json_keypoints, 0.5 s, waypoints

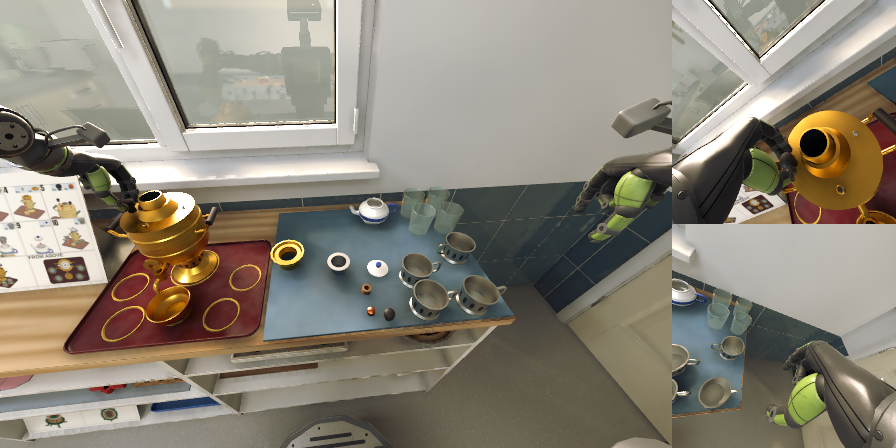R 340 -441 303, -1 -1 -100, 88 -48 0, 38, tips 15 10 124, 15 84 125, 6 43 74, -10 40 66, -22 39 60. L 550 408 245, -1 0 -100, -99 -11 1, 18, tips 16 -31 123, 23 -64 125, 6 -64 124, -9 -40 61, -20 -40 55. Base. Head -6 42. Camera 104 -8 545, 74 -7 -67, -10 -100 0
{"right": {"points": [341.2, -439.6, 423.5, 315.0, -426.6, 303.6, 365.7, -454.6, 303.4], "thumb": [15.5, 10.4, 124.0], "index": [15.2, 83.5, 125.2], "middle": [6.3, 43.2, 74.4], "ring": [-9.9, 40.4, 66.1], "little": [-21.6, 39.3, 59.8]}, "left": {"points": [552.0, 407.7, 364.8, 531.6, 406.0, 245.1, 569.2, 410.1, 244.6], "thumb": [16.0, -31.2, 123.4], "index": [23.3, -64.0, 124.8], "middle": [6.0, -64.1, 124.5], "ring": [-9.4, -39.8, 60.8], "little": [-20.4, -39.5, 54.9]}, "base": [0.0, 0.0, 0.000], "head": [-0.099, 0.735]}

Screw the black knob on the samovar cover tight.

{"right": {"points": [341.6, -439.8, 422.9, 315.2, -426.7, 303.0, 366.1, -454.8, 302.8], "thumb": [15.4, 10.5, 124.0], "index": [15.4, 83.2, 125.2], "middle": [6.4, 43.2, 74.6], "ring": [-9.9, 40.5, 65.6], "little": [-21.4, 39.3, 59.9]}, "left": {"points": [551.9, 408.9, 364.7, 541.5, 414.7, 244.8, 561.5, 403.9, 244.7], "thumb": [15.9, -47.4, 118.6], "index": [22.3, -54.5, 122.3], "middle": [6.2, -54.9, 121.5], "ring": [-10.3, -40.7, 57.1], "little": [-20.6, -40.1, 51.6]}, "base": [0.0, 0.1, 0.000]}
